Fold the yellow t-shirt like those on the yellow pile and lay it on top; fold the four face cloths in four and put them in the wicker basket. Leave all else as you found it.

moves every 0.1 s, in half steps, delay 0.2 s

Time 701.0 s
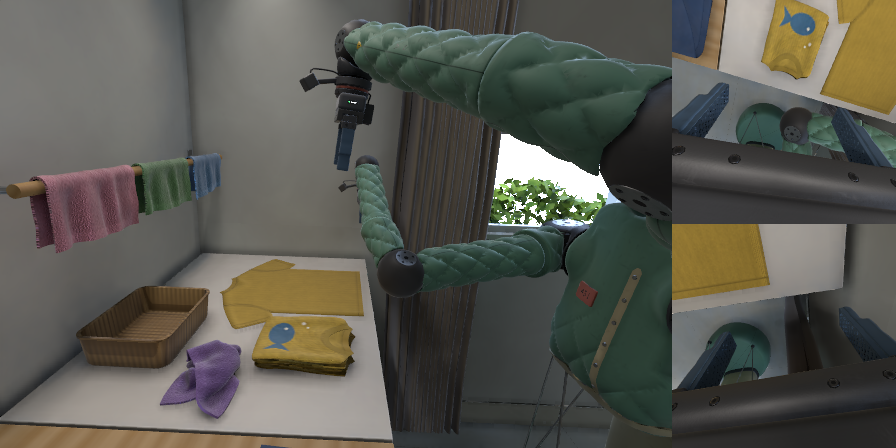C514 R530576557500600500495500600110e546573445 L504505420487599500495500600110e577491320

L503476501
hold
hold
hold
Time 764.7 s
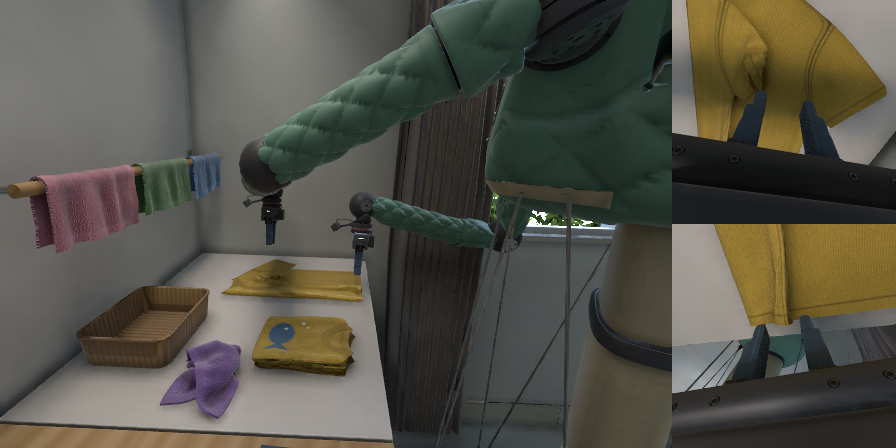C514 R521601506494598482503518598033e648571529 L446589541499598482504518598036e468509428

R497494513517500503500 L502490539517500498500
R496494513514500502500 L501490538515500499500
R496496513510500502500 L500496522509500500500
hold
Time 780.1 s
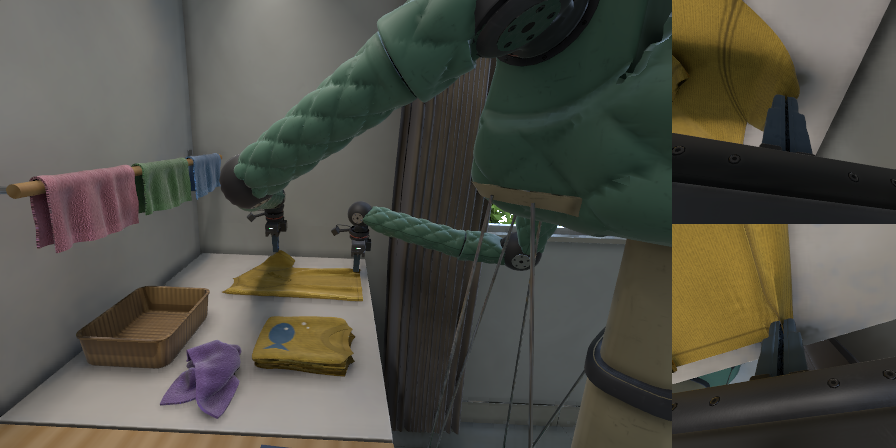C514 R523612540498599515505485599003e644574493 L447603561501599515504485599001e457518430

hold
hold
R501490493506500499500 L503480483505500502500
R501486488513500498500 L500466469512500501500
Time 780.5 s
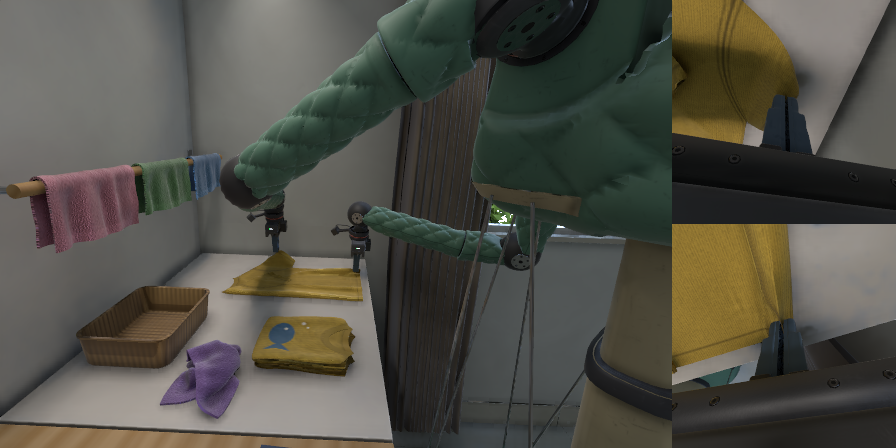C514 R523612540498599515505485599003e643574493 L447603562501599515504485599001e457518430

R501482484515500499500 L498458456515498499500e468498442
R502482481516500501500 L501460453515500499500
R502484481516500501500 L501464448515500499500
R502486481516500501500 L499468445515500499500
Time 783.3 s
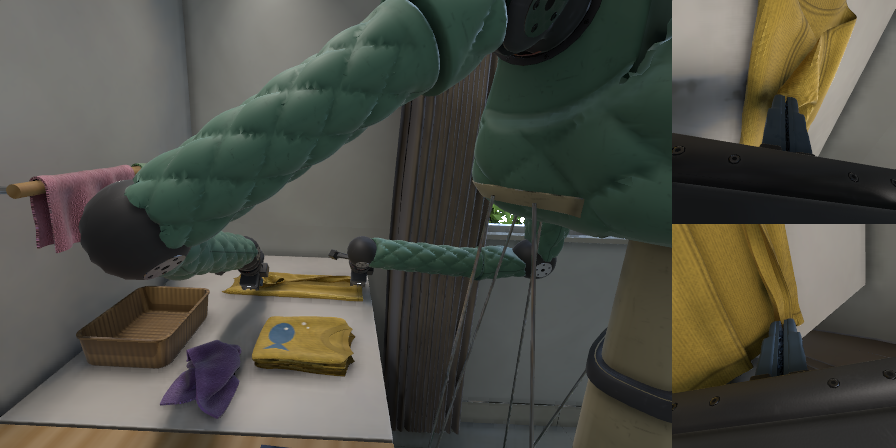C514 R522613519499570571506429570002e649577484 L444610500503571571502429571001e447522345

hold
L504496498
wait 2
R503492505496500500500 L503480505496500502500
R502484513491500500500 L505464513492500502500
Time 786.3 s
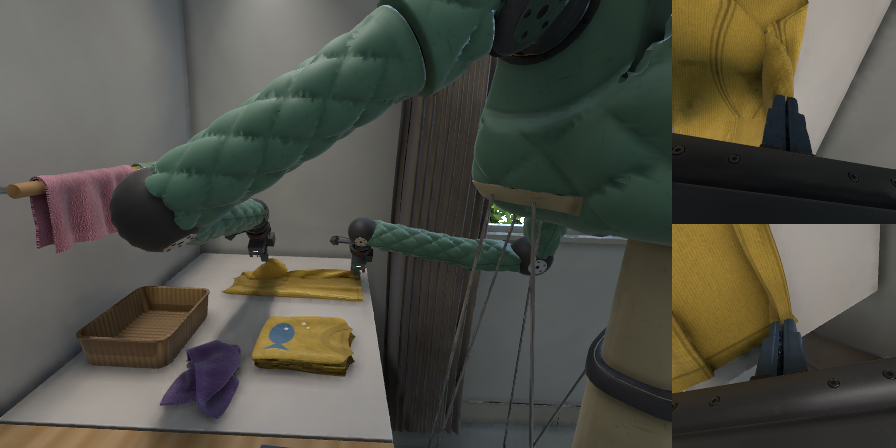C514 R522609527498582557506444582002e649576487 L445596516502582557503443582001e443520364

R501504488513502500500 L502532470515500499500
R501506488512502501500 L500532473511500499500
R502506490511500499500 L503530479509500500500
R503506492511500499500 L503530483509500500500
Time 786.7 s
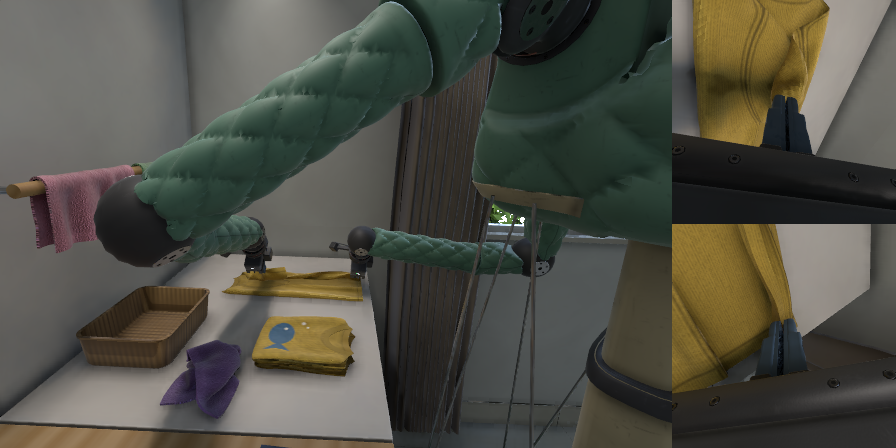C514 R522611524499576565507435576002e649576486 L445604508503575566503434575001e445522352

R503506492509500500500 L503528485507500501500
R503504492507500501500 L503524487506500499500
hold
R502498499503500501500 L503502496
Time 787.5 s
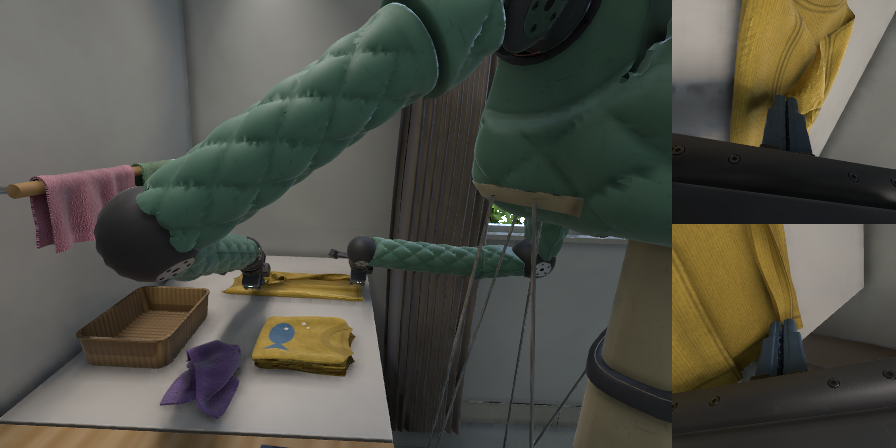C514 R522613522499570571506429570002e649576485 L444611505503571571502429571001e447524349

hold
L507496501
hold
L504496500
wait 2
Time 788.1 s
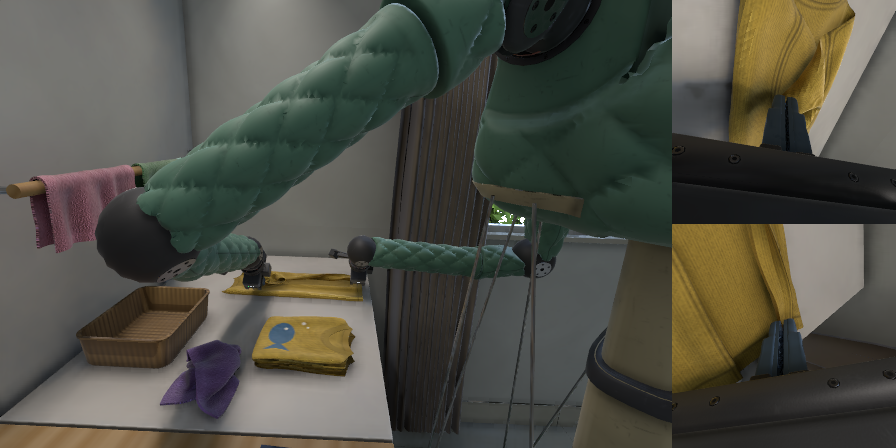C514 R522613522499570571506429570002e649576485 L445611505503571571502429571001e448524349

hold
R503496501500500500510 L504494503501500502511
R502494504500500500520 L505492504501500502521
R504490507 L504490507500500500500
R505488509 L502488508
L503490505
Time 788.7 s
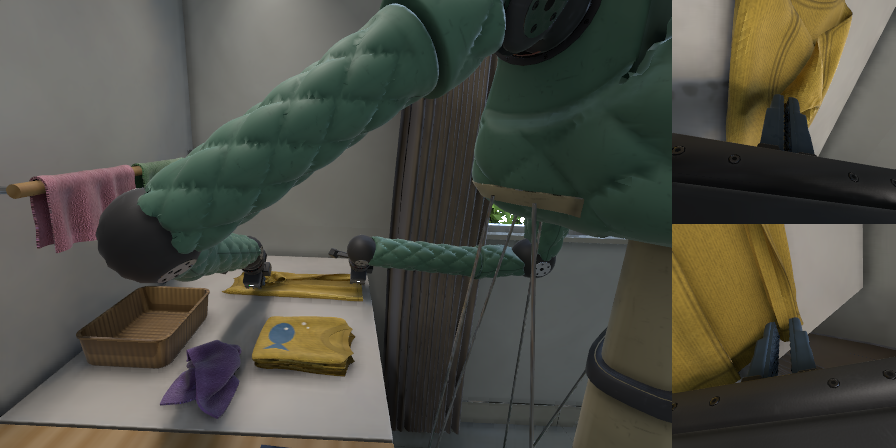C514 R522612523499571571506429570022e649576486 L445610506503571571503429571022e448524350

R503496501 L504494500
R503496492 L504494494
R502494486 L503494487
R501492479 L503492480
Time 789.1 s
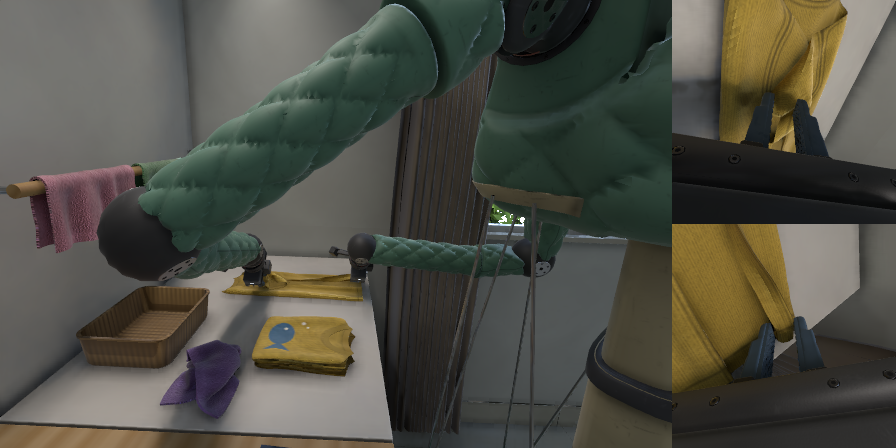C514 R522611523499571571506429570022e649576486 L445609507503571571503429571022e447524350

R502492477 L503490479
R501492475 L503490479
R501492475 L501492479
R501492479 L502492481
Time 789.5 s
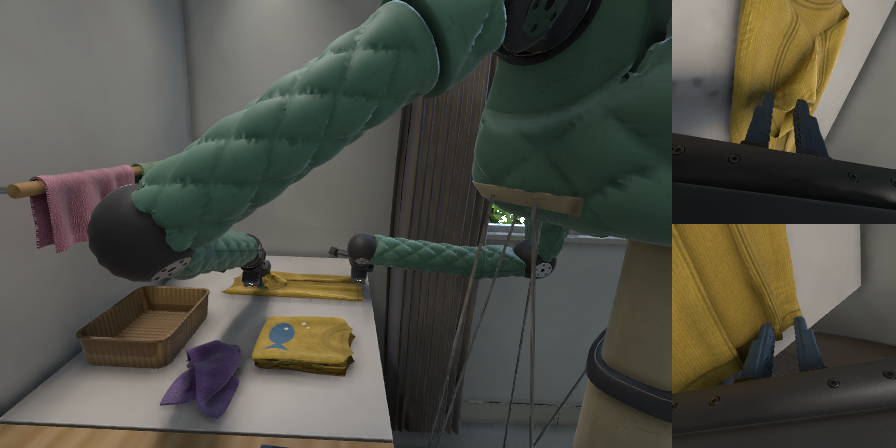C514 R522610519499571571506429570022e649577484 L445608502503571571503429571022e447522346

R503494483498500501503 L503492485498500501503
R503494487493500499500 L505490488492500502500e490488507
R504494491487500500505 L504488491485500501505
R504492494480500501500 L505484493480500501500
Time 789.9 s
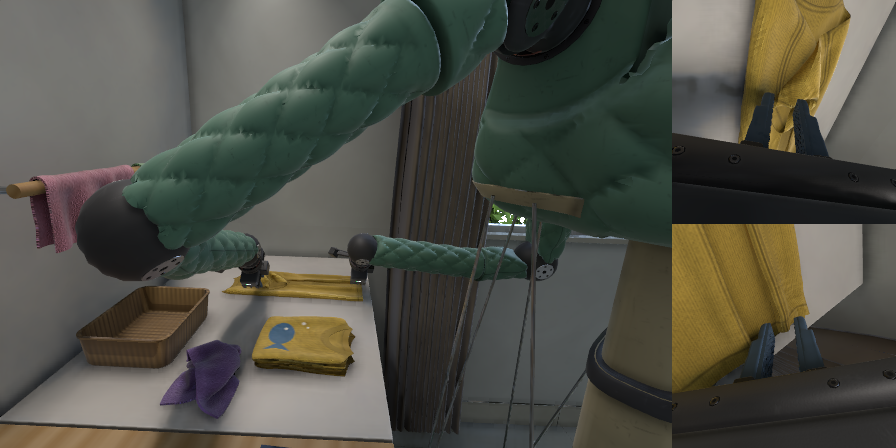C514 R522609515499571570506430571025e649577482 L445607499503571570503430571025e447521344

R504494494474498502504 L508484494476500501504
R502490495471498501500 L508482494471500501500
R504490495470498502503 L507480496470500502504
R504488498468498503500 L511480499467500501500
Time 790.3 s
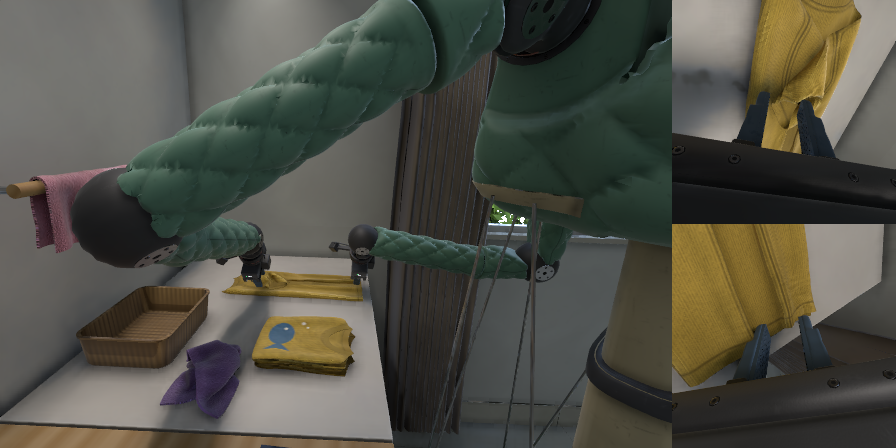C514 R522608514498582557506444582031e649578480 L445604498502582556503443582031e444517347

R504488500467498501505 L512482501467500501504
R504488503467498501500 L513480507465500502500
R503488505465498502505 L510480511465500502505
R503488510468500503500 L511480521467500501500
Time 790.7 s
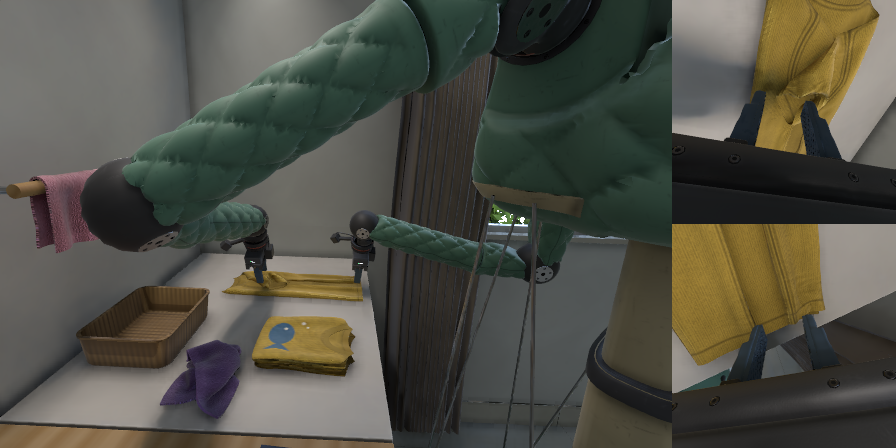C514 R522606514496593536505464593039e648578479 L447601498501593536503464593039e441516357

R503486514468498503503 L511482530467500501503
R503486519471498504500 L512482537470500502500
R504488521472498503503 L511484539471500501503e502498597
R503490519479500502500 L509486536476500501500
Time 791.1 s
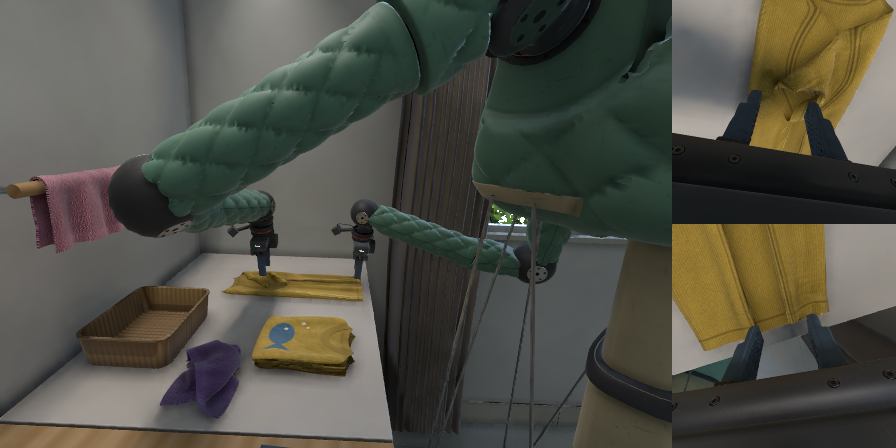C514 R522604517494599514504487599047e645578479 L449598504501599514504486599047e440516373

R503490514483500502500 L508486529480500501500
R504494507489500501500 L505492515
hold
hold
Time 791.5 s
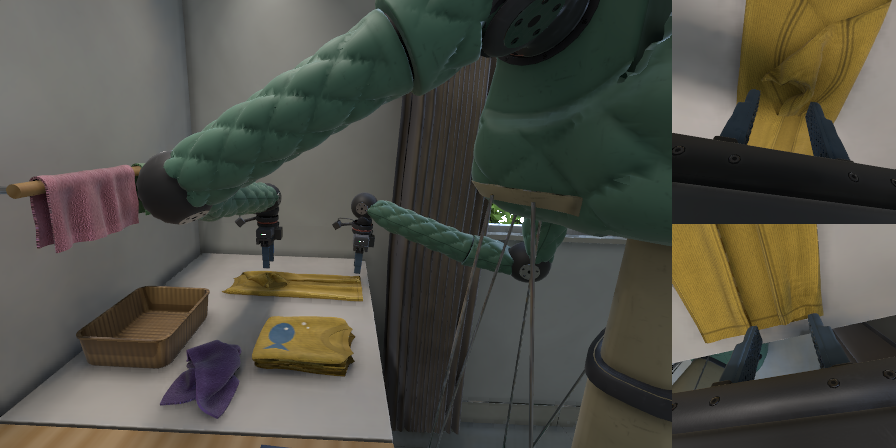C514 R522603520493600501504500600050e643578480 L450596510500600500504500600050e441515386

hold
hold
hold
L503498501
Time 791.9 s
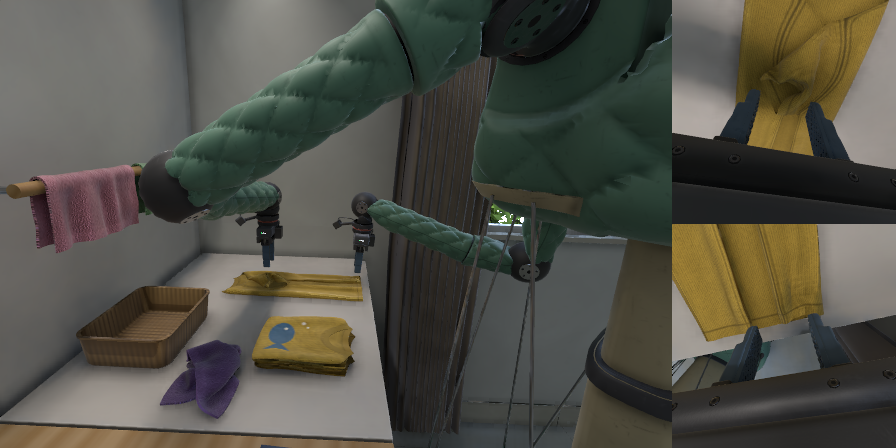C514 R522603520493600500504500600050e643578479 L450596510500600500504500600050e440515386

L501500502
R502496499
hold
hold
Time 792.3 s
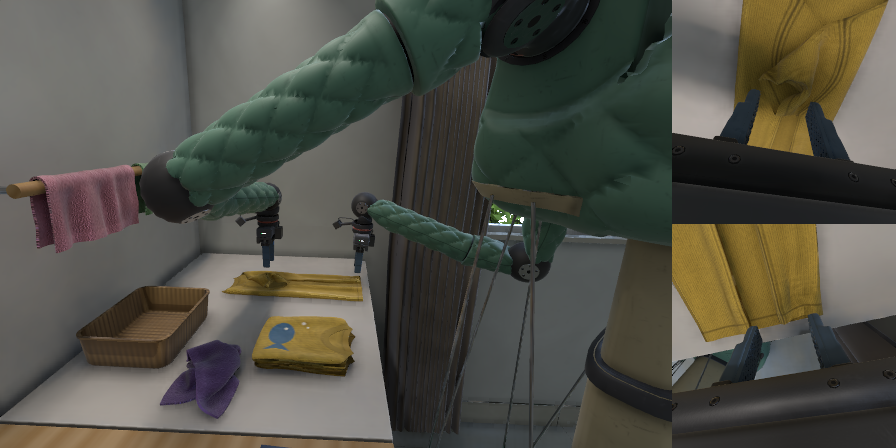C514 R522603520493600500504500600050e643578480 L450596510500600500504500600050e441515386

hold
L506504508
L510512520
L511520526
L510526529
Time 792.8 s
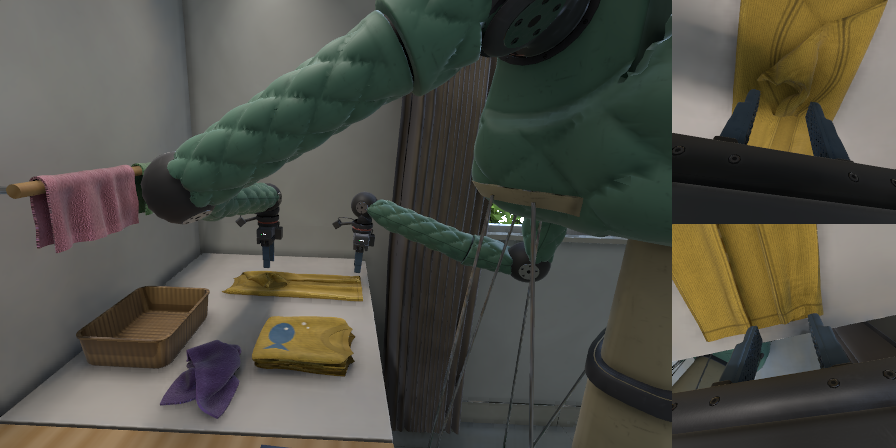C514 R522603520493600500504500600050e643578480 L450597511500600500504500600050e441516387

L509530522
L508532516
L504534507
L505534504
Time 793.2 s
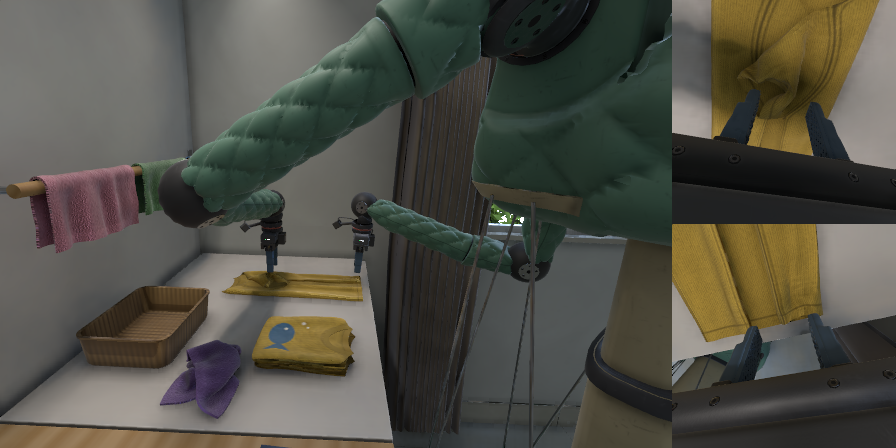C514 R522603520493600500504500600050e643578480 L451604517500600500504500600050e444519393

L504530503e512510523
L502526499
L501514493
L502504486
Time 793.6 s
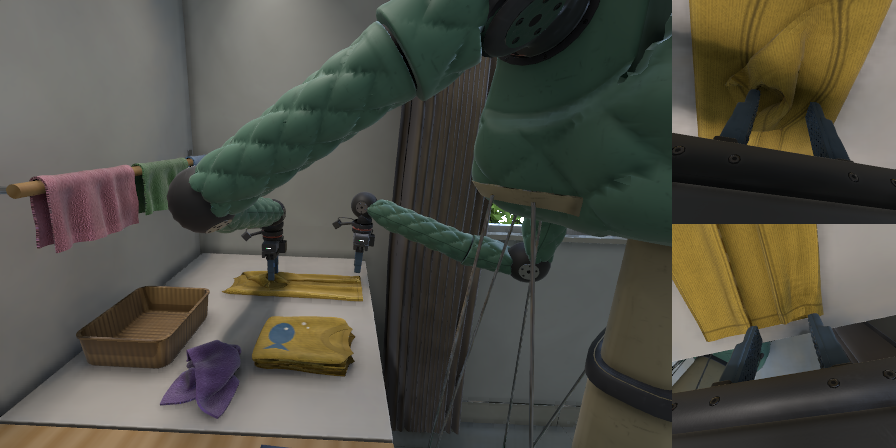C514 R522603520493600500504500600050e643578480 L452611517500600500504500600050e446522395

L500496482
L500496478
L501496475
L502498472
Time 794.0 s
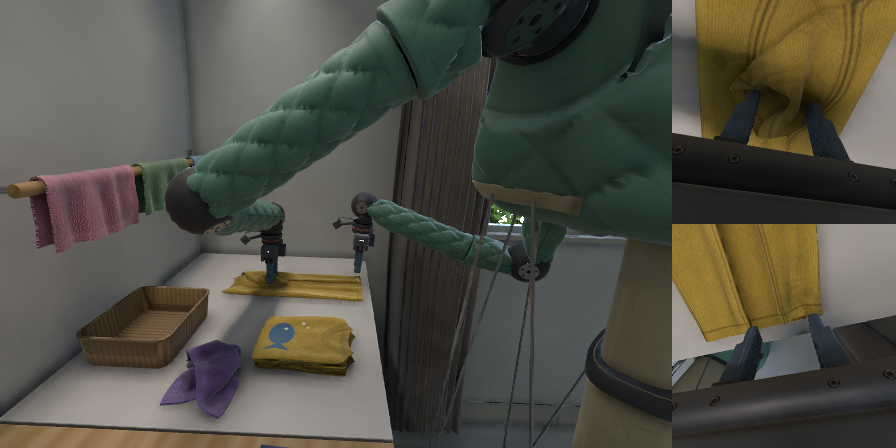C514 R522603520493600500504500600050e643577480 L451612514500600500504500600050e446522392

L499498471
L499496471
L499496471
L500498469
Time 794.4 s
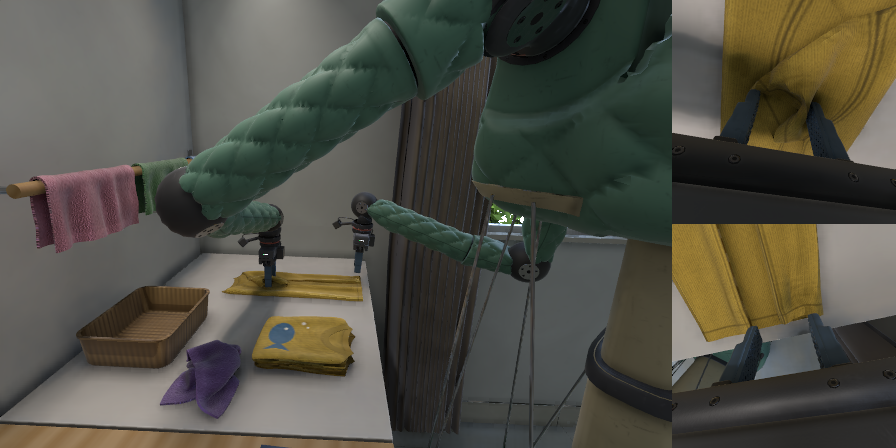C514 R522603520493600500504500600050e643577480 L451613509500600500504500600050e445522388

L500498469
L502496472
L501496475
L500498478
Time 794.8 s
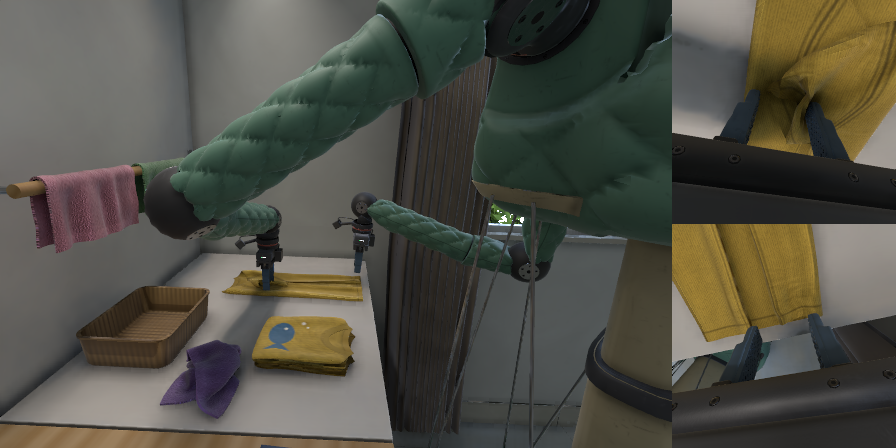C514 R522603520493600500504500600050e643577480 L450613503500600500504500600050e444521382

L501498479
L500494482498500501496
L498480483
L495464487500500500494e487482493
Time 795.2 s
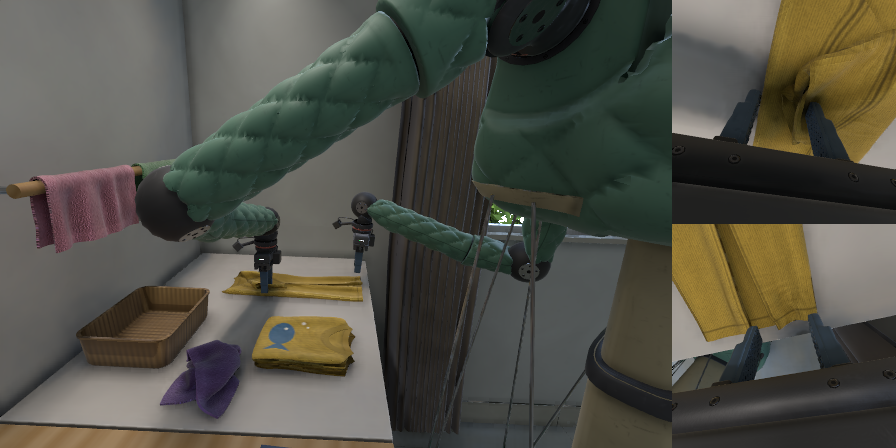C514 R522603520493600500504500600050e643577480 L450613498500600500504500600046e443520377

L494450488
L491440491
L490436494
L488432499500500500495
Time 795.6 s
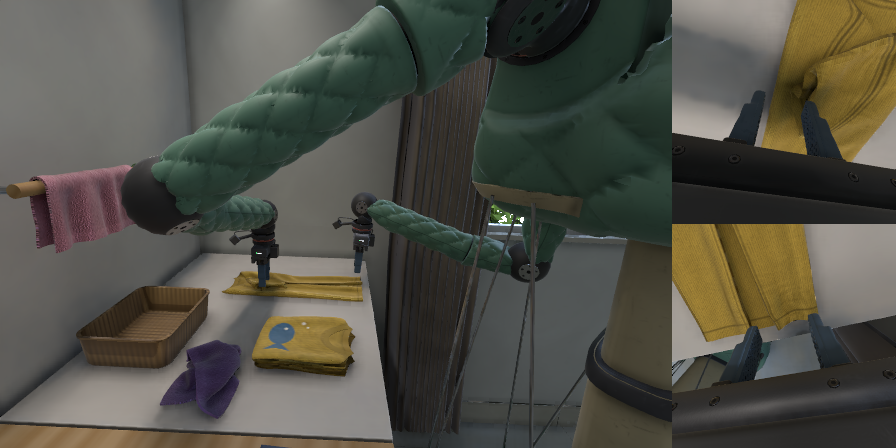C514 R522603520493600500504500600050e643578480 L448605496500600500504500600040e440517374

L489432505
L489436510e487476514
L492444511
L494456510
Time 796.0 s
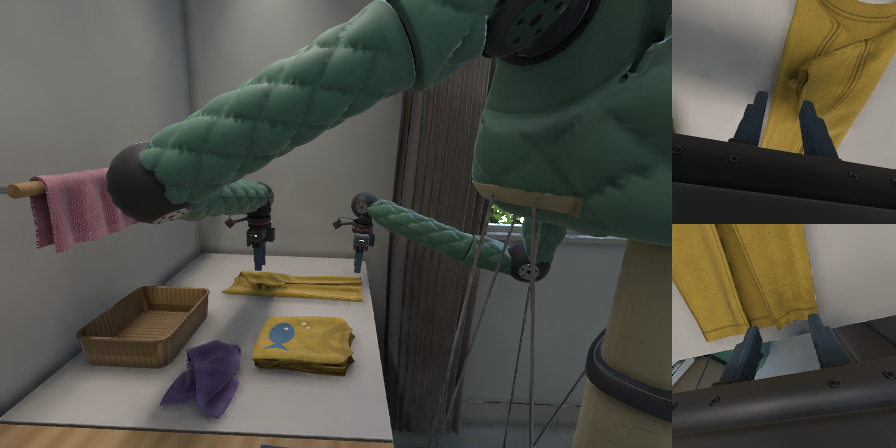C514 R522603520493600500504500600050e643578480 L446592496500600501504499600035e438512372

L497470508
hold
hold
hold
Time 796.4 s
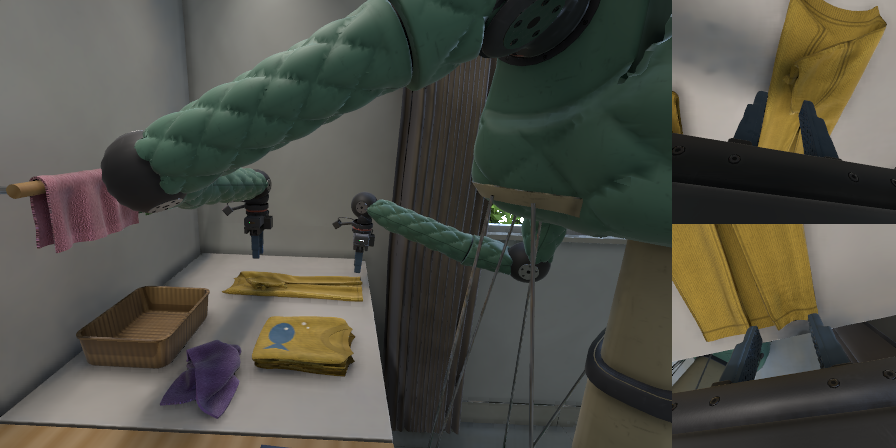C514 R522603520493600500504500600050e643578480 L444585498500600500504500600035e436508373

hold
L495506512500500500504
L486516525500500500511
L480524535
R503498501 L477528539498500501509
L477534539
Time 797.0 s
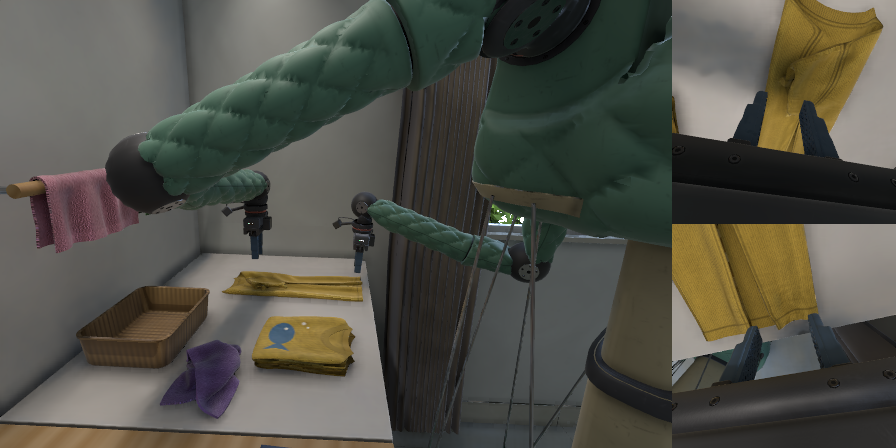C514 R522603520493600501504500600050e643578480 L442587500500600500504500600045e436509376

L479540538501500502508
L481544530
L484548526501500502506e517518547
L488550517
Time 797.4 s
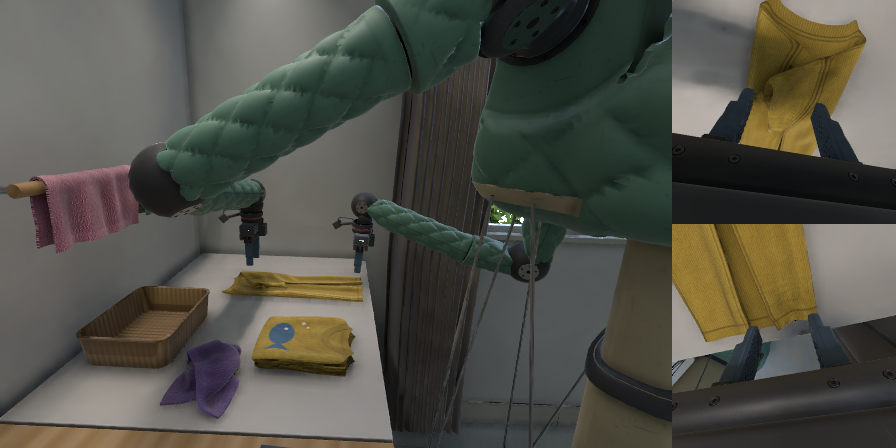C514 R522603520493600500504500600050e643578480 L437596509500600500504500600062e440514386

L493550513
L498548505
L499546503
L501542502
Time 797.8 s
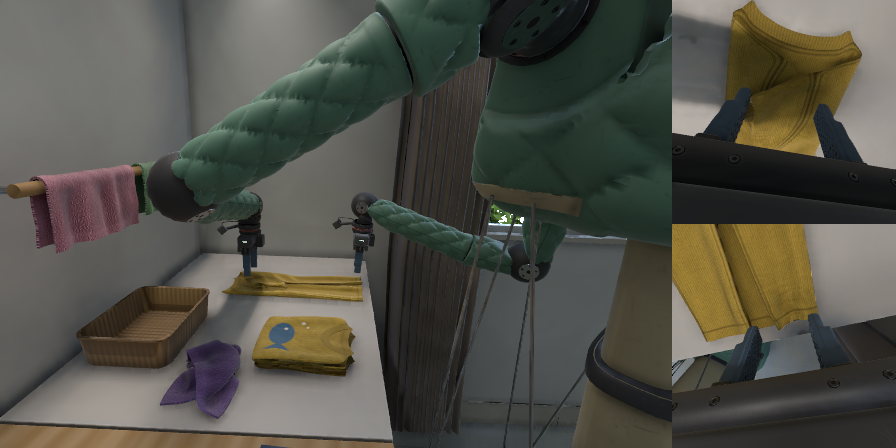C514 R522603520493600500504500600050e643578480 L434607513500600500504500600068e443517391

L501534502500500500505
L501518502
L503504501500500500510
hold
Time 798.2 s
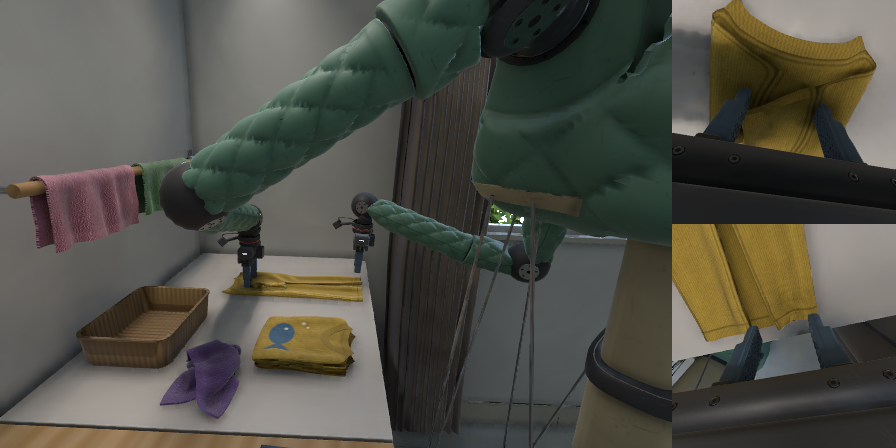C514 R522603520493600500504500600050e643578480 L434616513500600499504501600071e445521393

L504496503501500502505
hold
L504498503500500500505
hold
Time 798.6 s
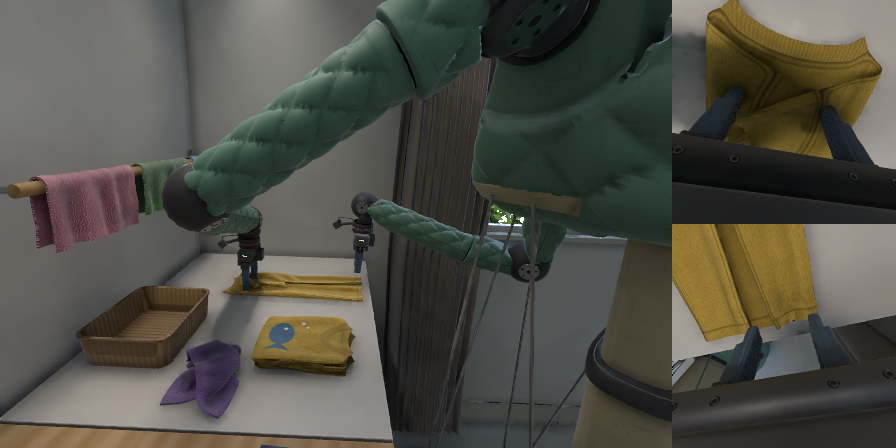C514 R522603520493600500504500600050e643578480 L434616513500600500504500600083e445521393

L504496503500500500505
L502496504
L502496504500500500505
hold
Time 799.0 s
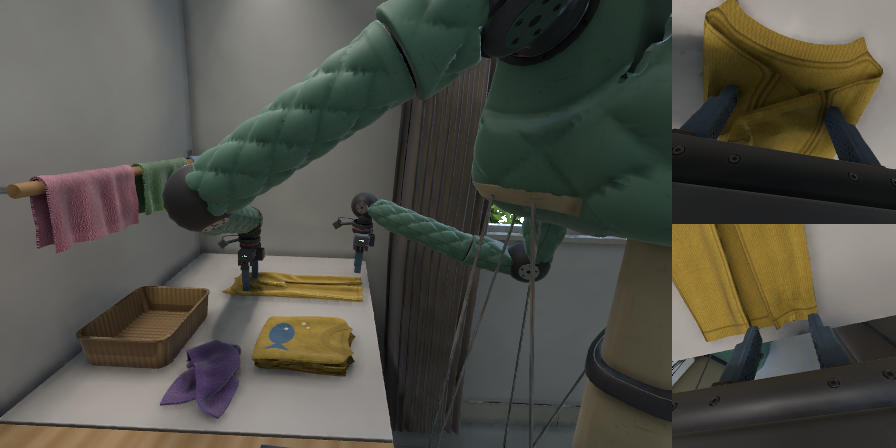C514 R522603520493600500504500600050e643578480 L434616514500600500504500600093e445521394

L503496501500500500505
hold
L503496501500500500505
L504496503
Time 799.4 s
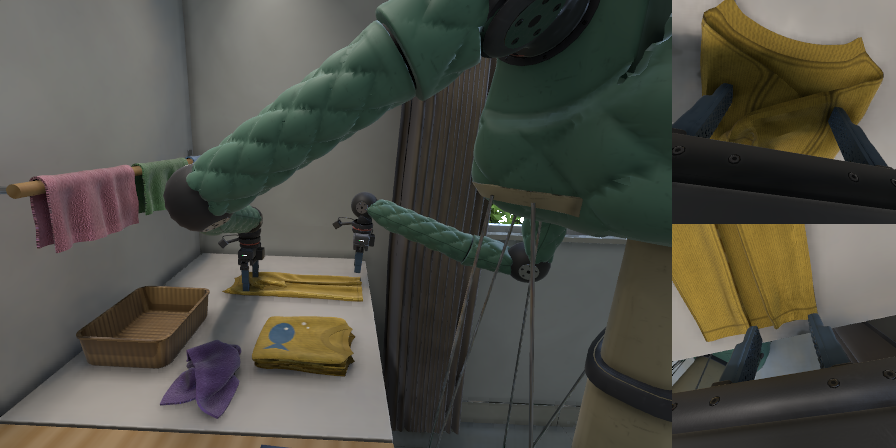C514 R522603520493600500504500600050e643578480 L434616514500600500504500600103e445521394

hold
hold
L502494499
L502478499e496490511
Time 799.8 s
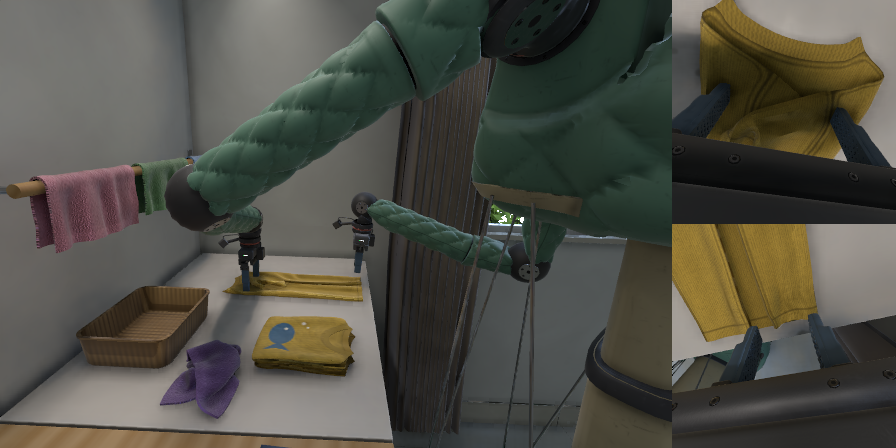C514 R522603520493600500504500600050e643578480 L434616515500600500504500600108e446521395

L504458500501500502496
L506440499
L512434496500500500487
L511424490
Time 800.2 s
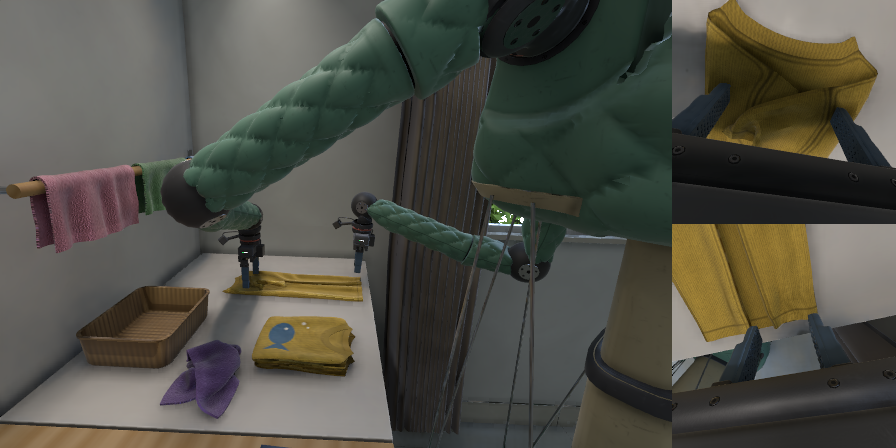C514 R522603520493600500504500600050e643578480 L434612515500600500504500600108e444519394

L513424486500500500478
L517426480e481474485
L519432475500500500472
L520440474
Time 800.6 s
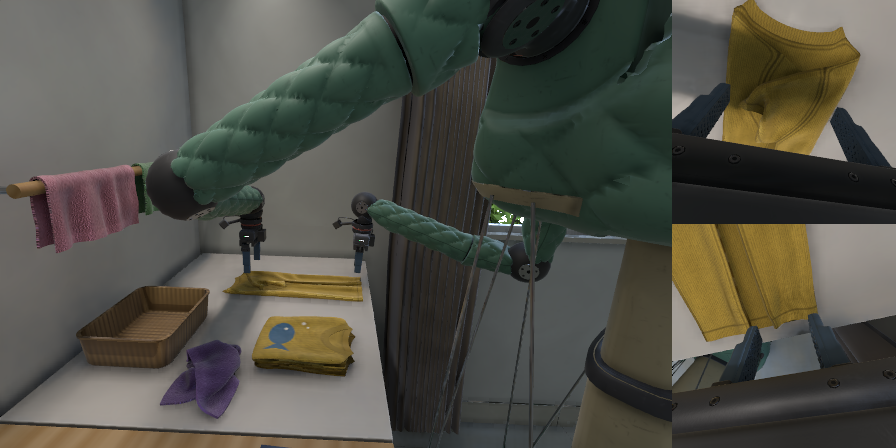C514 R522603520493600500504500600050e643578480 L436598513500600500504500600108e440514389

L518452478
L513470486
hold
hold
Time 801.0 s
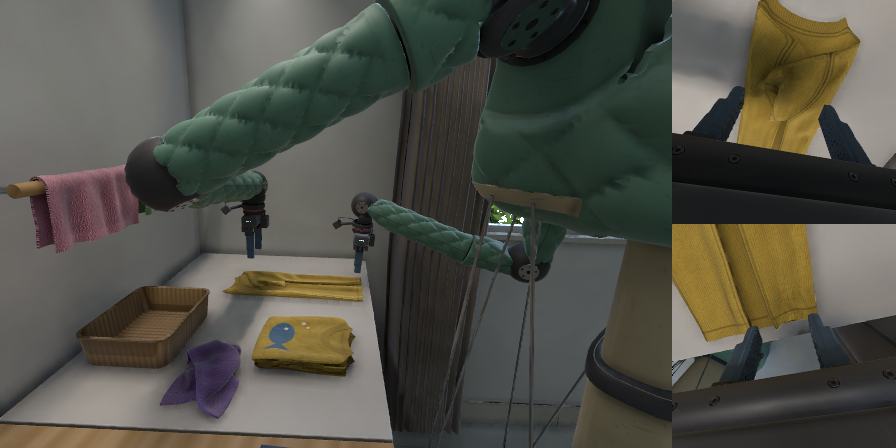C514 R522603520493600500504500600050e643578480 L439585508499600501504499600080e437509383

hold
L503496501
R505498502 L505496504 B500500501
R510498506 L510496511500502500500 B499501504
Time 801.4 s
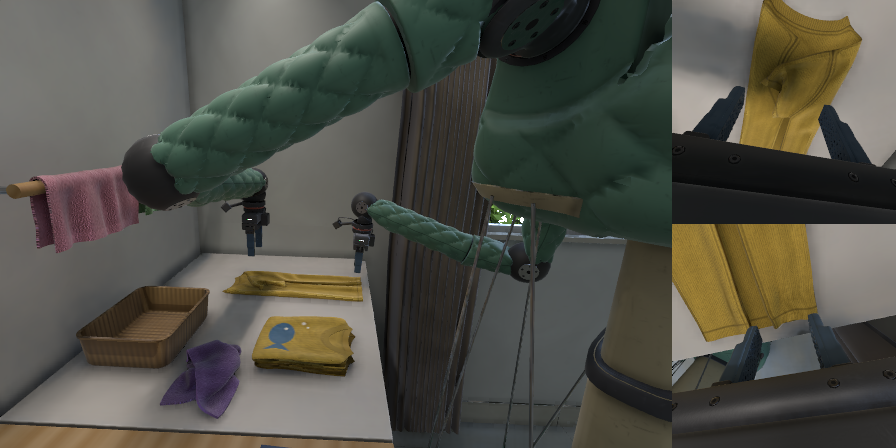C514 R522603520493600500504500600050e643578480 L440585508500600500504500600080e437509383

R514496511500502500500 L514496518500504500500 B499501506
R519496515500504500500 L517496525500504500500 B498501509
R523498520500506500500 L521496532500504500500 B498502511
R528498524500506500500 L525496541500506500500 B497503514
